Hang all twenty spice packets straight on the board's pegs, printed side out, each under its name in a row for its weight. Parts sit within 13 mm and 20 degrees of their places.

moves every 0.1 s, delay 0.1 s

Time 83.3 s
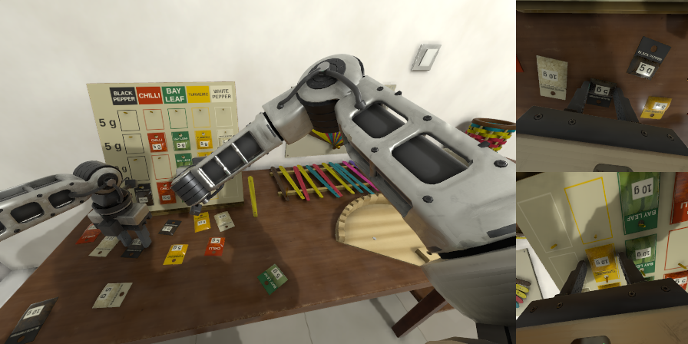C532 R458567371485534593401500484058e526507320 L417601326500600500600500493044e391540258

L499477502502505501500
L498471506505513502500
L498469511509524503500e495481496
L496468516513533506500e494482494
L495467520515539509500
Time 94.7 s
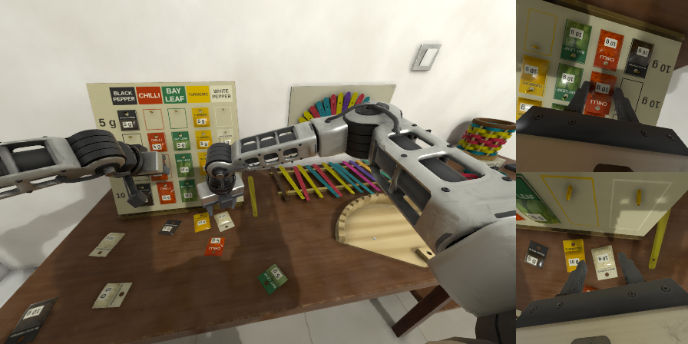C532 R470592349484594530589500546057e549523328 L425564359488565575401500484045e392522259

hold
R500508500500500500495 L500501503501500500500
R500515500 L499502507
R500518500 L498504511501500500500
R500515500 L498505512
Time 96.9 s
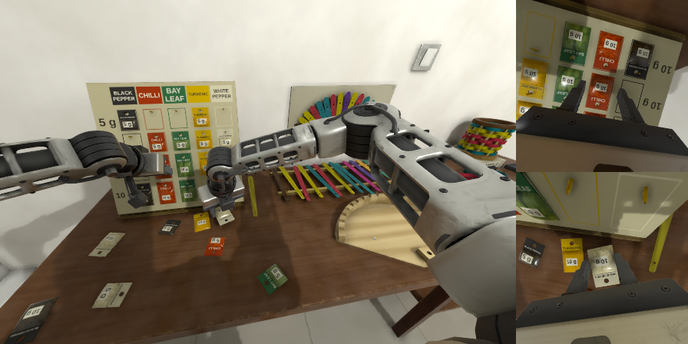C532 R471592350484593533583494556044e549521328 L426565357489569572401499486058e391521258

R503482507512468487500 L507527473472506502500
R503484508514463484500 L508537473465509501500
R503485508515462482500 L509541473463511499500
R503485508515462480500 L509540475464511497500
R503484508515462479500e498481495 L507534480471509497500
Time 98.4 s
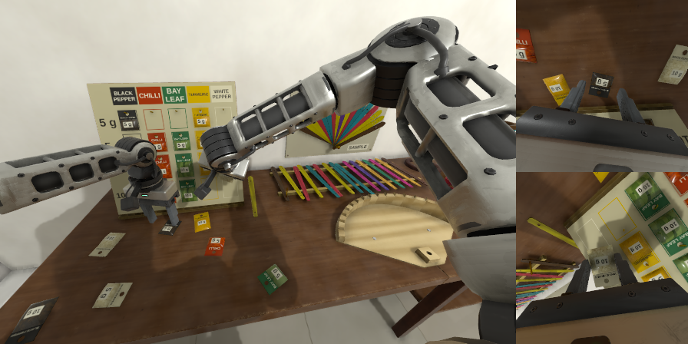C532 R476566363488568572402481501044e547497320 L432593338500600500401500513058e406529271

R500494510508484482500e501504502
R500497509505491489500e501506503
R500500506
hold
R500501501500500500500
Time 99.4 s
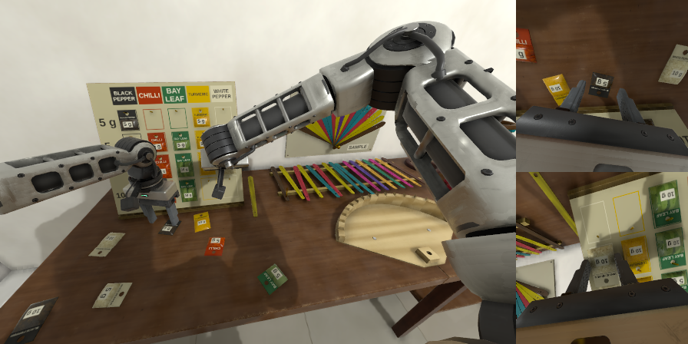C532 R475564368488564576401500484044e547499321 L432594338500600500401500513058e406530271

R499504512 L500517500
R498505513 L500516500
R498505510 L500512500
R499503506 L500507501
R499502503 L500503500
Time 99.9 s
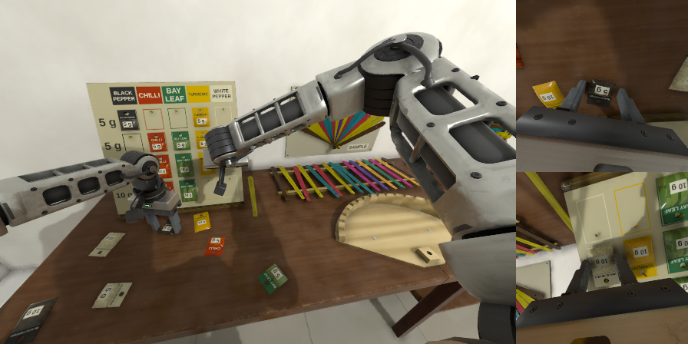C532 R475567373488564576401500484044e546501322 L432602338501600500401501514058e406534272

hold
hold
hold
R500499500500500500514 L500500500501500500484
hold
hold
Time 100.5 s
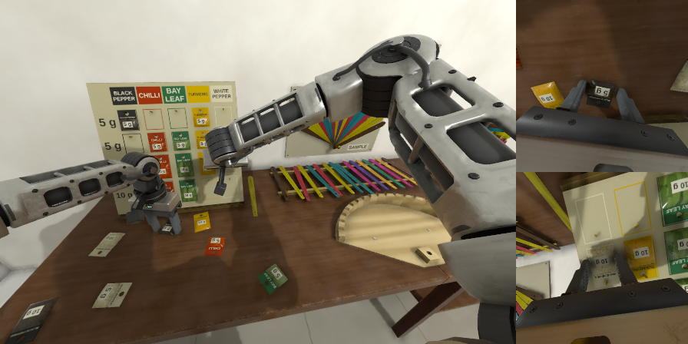C532 R475567374488564576401500484058e546502322 L432602338501600501401500514045e405534271

hold
R500500498 L500497500500500500496
R501498495 L500493500
R502496489 L500486501501499500500
R503495482499500500500 L498478502503499501500
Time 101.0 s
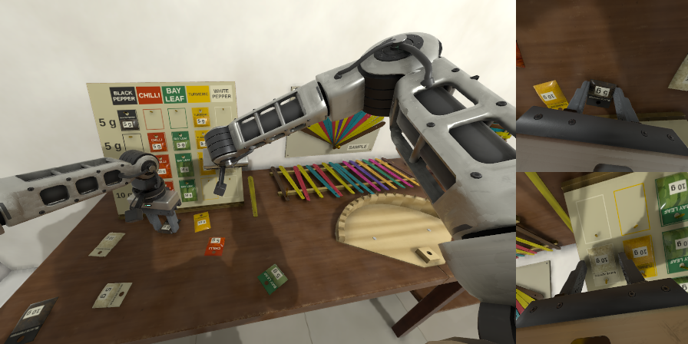C532 R475566371488564575401500484058e547501321 L432599338500600501401500514045e405532271

R502498475496500499500 L494469506508498502500
R500504470490501499500 L488462511517496502500
R498513465484503499500 L482457517525494502500
R495522461477504499500 L478454521532492503500
R493529458472504499500 L476452524536492502500
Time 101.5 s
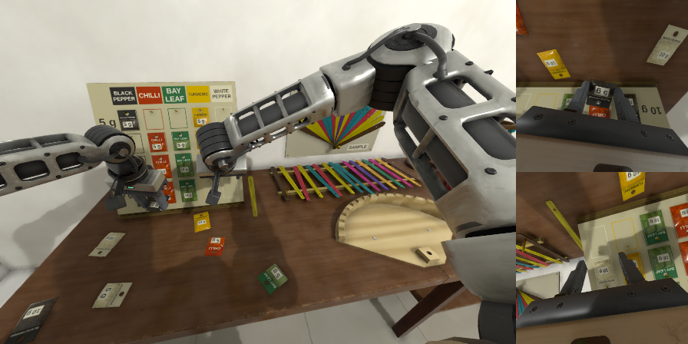C532 R474571354491581558401498488058e547500321 L424577345494592538400492502045e394522261

R492531457471505498500 L475451524537493501500
R492531458471506497500 L475452524537493500500
R493531460472505497500e487521507 L476453524537494500500
R494529466476504498500e488521506 L479459523532496499500
R496524475482504498500 L483469521525497499500
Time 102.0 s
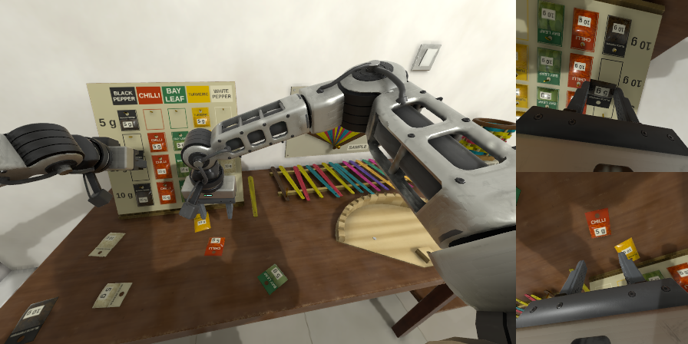C532 R470587332499599510400499498058e540511325 L411552358487549586401497487045e383522248

R498518485489503498500 L488481517517498499500
R499511493495501499500 L493492511508499500500
R499505498 L497498505503499500500
hold
hold
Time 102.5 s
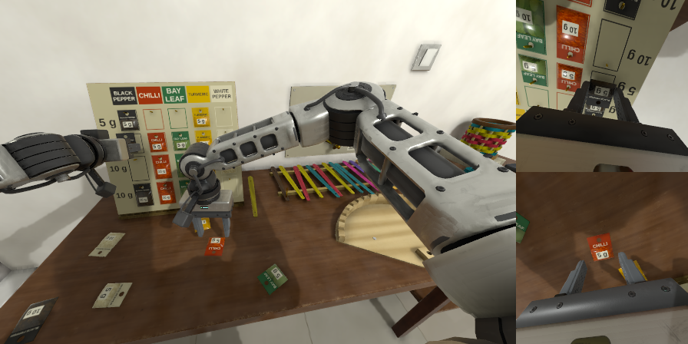C532 R470593327501600500400501501058e538515326 L407547363485534593401500484045e383526248

hold
R500507501500500501500 L499502505
R500515501 L498504510
R500518501 L498506512
R500516500 L497505512
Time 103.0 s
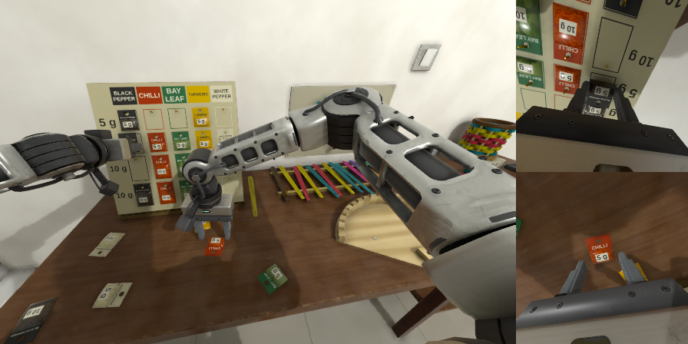C532 R469598328500600500400500501058e537518326 L407548367485534593401500484045e385527250

R500511500 L498504510
R500507500 L499503507
R500503500 L500502503
R500501500
hold
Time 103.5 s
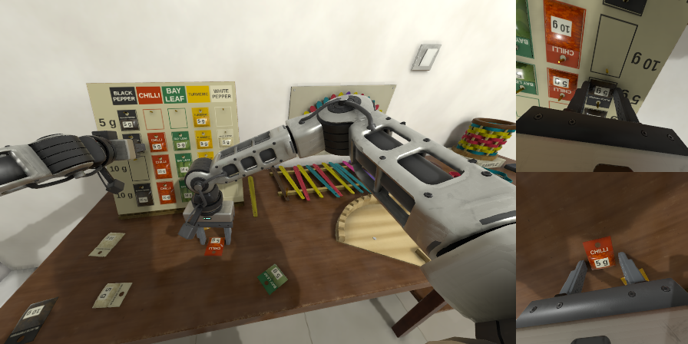C532 R470602328500600500400500501058e537520327 L406550370485534593401500484045e386528253

L500500500499500500500
hold
hold
R500500500500500500484 L500500500500500500513
hold
hold
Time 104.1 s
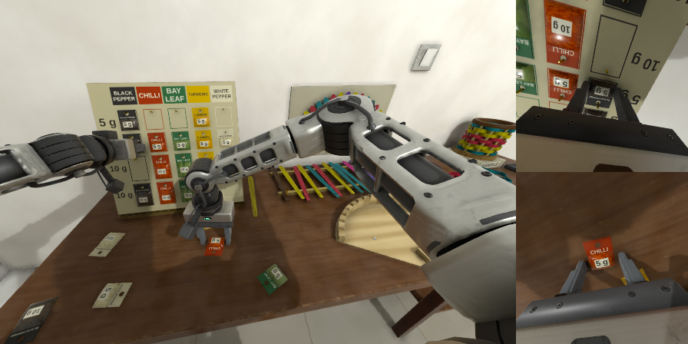C532 R470602328500600500400500501044e537520327 L406550370485535592401500484058e386528253

hold
R500499500 L500500499
R500495500500500500497 L500498496
R500489500 L501497492
R498480501502503501500 L502495484
R495473504504509501500 L502495477499500500500
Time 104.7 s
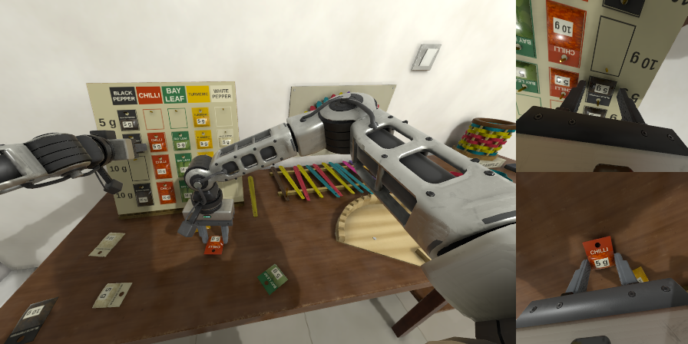C532 R469598328499600500400499502044e538517326 L407549367485535592401500484058e384527250

R489469510508520502500 L499500469496500499500e488490478
R484468515511530504500e489474491 L496508464492499498500e487491474
R479468518514538508500e485472488 L493517459489499497500e487495471
R477467521516542512500 L490524455486499497500
R476467521516544515500 L488528453484498497500
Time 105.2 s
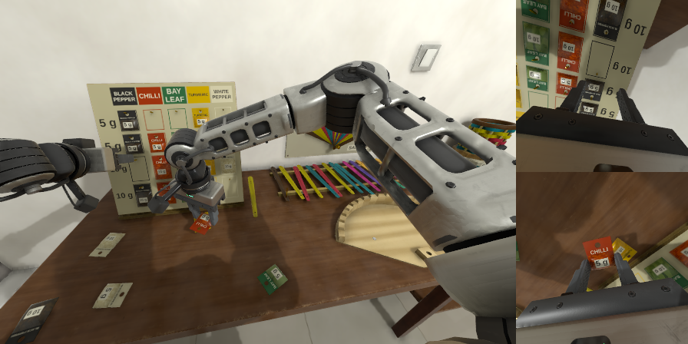C532 R461581335496598522415485550044e531504321 L405553348485547587401501483058e377524235

R476467522515543518500 L488529453484498496500
R476468522515542521500 L487530453484498496500
R476468522514541524500 L487529453483498496500
R476467521514539527500 L488529452483498496500
R476467521514537529500e480489484 L488529453484498497500
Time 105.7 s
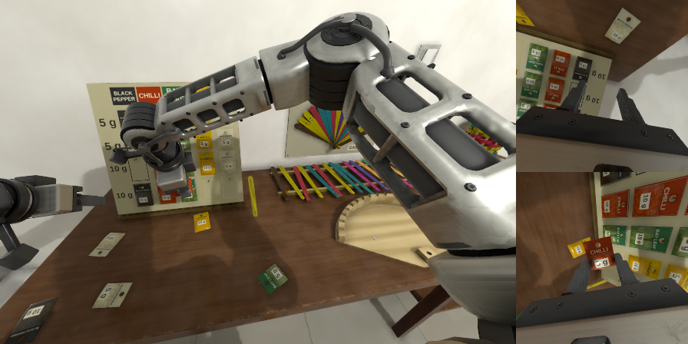C532 R448563347491584554487445583044e521496313 L398569322487572568402502478058e373525218

R476467521513534532500e480492485 L487529453484498497500
R476467522513532534500e481496486 L487529453483497496500
R476467522512530536500 L488529454484497497500
R476467522512528539500 L489528457485498497500
R476468521512525540500 L492524466488498498500
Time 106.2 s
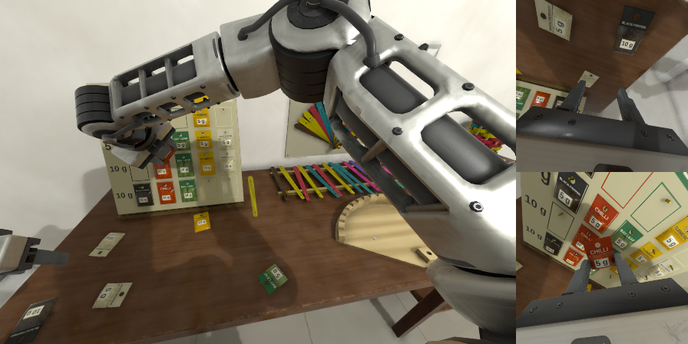C532 R434544359487559579569448551044e510494306 L391585296489590543404501474058e372529204

R477470521511522540500e481516497 L494520477492499499500
R481476521509517535500 L496514488495499499500
R485483519507511527500 L498508496
R491490513504506516500
R496497508502502506500e496509502
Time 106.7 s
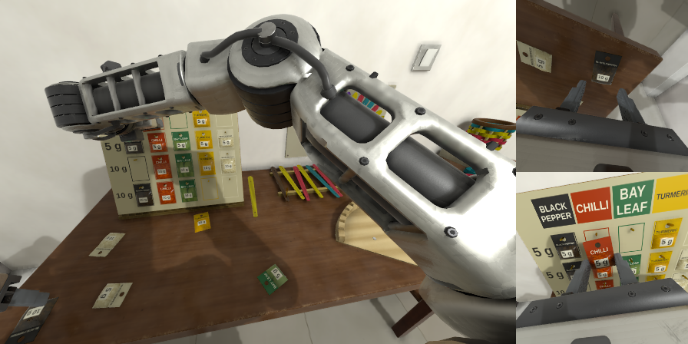C532 R424531370485536592598497517044e502502304 L389593287490594533404500472058e373530201

R499500504
hold
R500500500500500500500
hold
R500501501 L501501500
R499503504 L501508500
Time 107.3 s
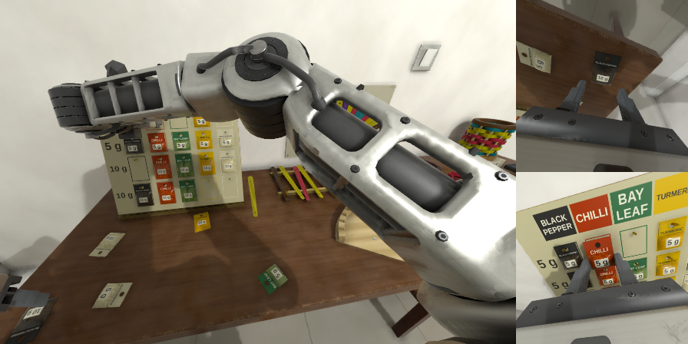C532 R423531372485534593599500516044e502504305 L389593287490594533404500472058e372530201

R498504508 L501515500
R497505512 L501517501
R498505512500500501500 L500516500
R498505510 L500511500
R499504507 L500507500
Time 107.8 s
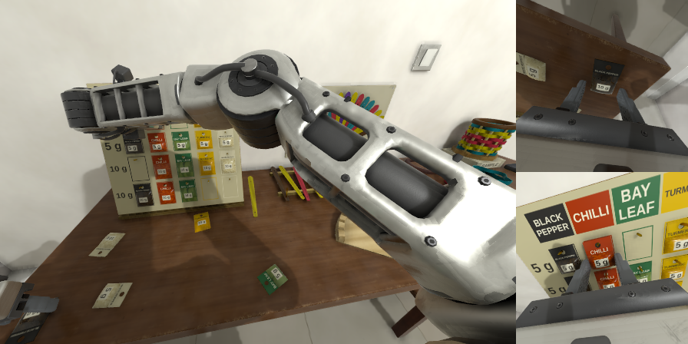C532 R422533377485534593599501516044e499508305 L389600287490594533404500472058e372532202

hold
hold
R500500500
hold
R500500500500500500513 L500500500500500500484
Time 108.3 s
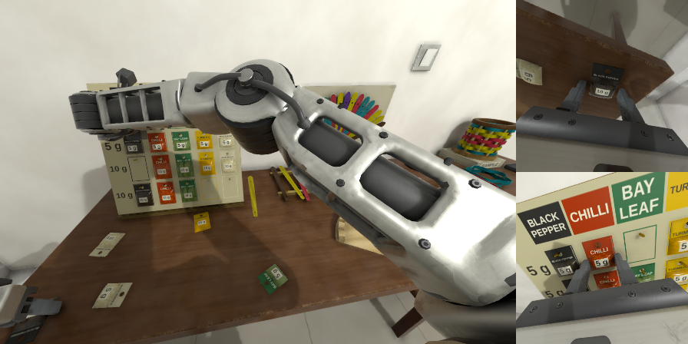C532 R422534378485534593599501516044e499509305 L389601287490594533404500472058e372532203

hold
hold
hold
L500499500
R500499497 L500495500
R501498493 L500490500
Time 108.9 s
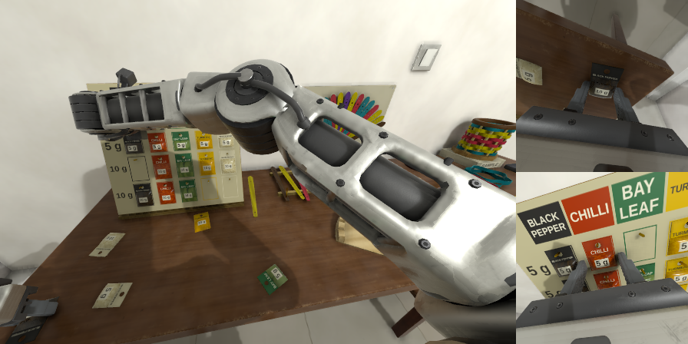C532 R422534378485534593599501516057e499509305 L389601287490594533404500472045e372532202

R503495487 L501483502501497499500
R504495482498500499500 L502478506502493497500e501492502
R507501479495500498500 L504477514505483494500
R511510477492500497500 L507479523508473490500
R515521478486499496500 L509482530511465486500
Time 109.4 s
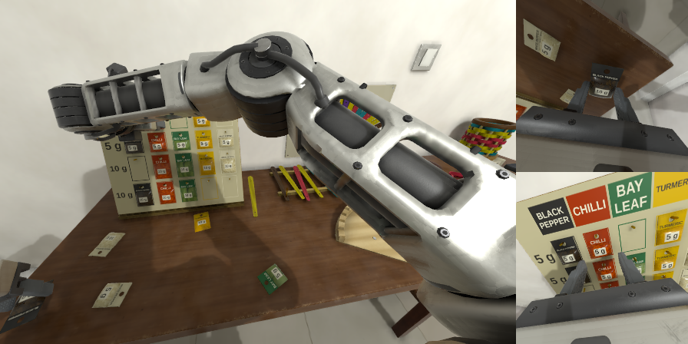C532 R426534368486541590599499516057e504502306 L391589293490592537415511449045e372529205

R518530479481499494500 L510484534512461483500
R521537479478498493500 L510485536513459481500
R522541479477498493500 L511485536514459479500
R523542479476497494500 L511485535514460478500e503497525
R523542479476497494500 L510485535513461477500
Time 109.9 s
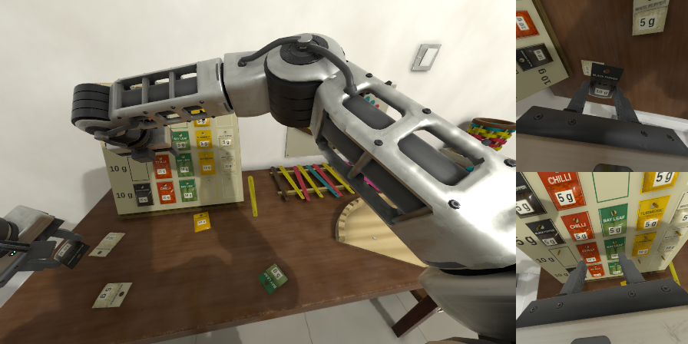C532 R437554356489575566598495522057e514504314 L397581312489585551483549414045e373528219

R523541479476497493500 L510484536513462475500
R522541479476497494500 L510485535513462474500
R522541479477497494500 L511485535514463473500
R522541480477496495500 L511485535514464472500
R521540480478496496500 L510485535513465471500e508503524
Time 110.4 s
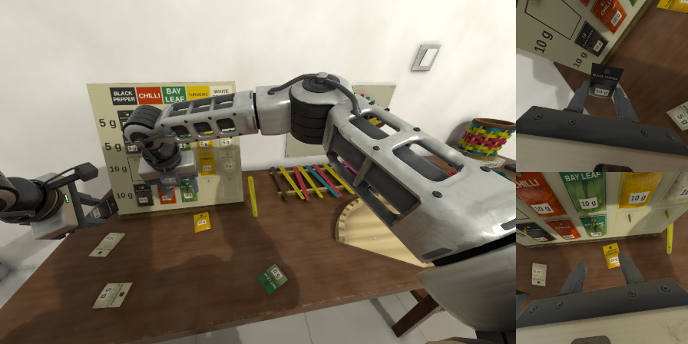C532 R449577344496596526595496530057e523515322 L403573332489576564564554446045e376530233

R519537482480497496500 L511485535513466470500
R514531487484498497500 L511484535514467469500
R509524491489498498500 L509486534513469470500
R505515495494499499500 L507489531511475474500
R502507499 L505493526509481480500
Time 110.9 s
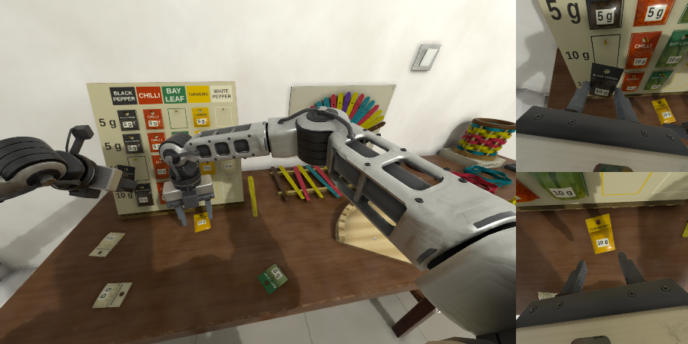C532 R456592337500600500594500535057e527525325 L408565351489567574599512505045e382534246

L502497517505489488500
L501500510502496495500
R500500500 L500501504
hold
hold
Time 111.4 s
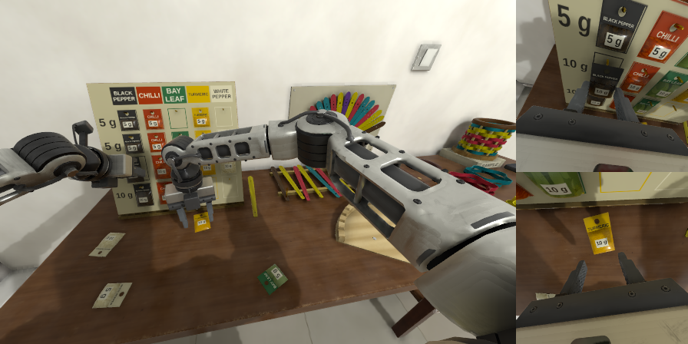C532 R456593337500600500594501534057e527526325 L409564357488564576599500515045e384536250

hold
R499501507504500500460 L500500500
R498502514507500500460
R497506517508500501460
R497510516508500501481
R499512509
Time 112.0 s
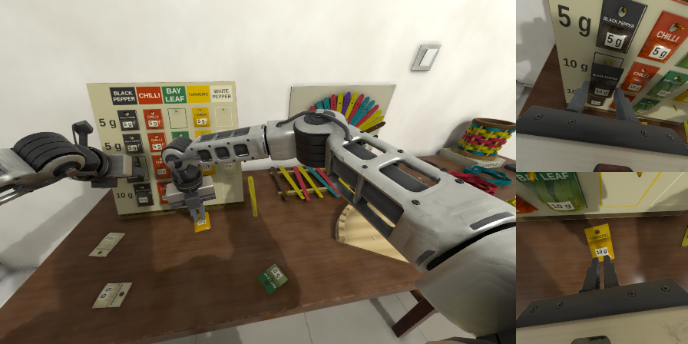C532 R455595343499600510594498534000e525526325 L409564356488564576599500515045e384536250

R500512503
R500509500
R500506499
R500503498
R501502496
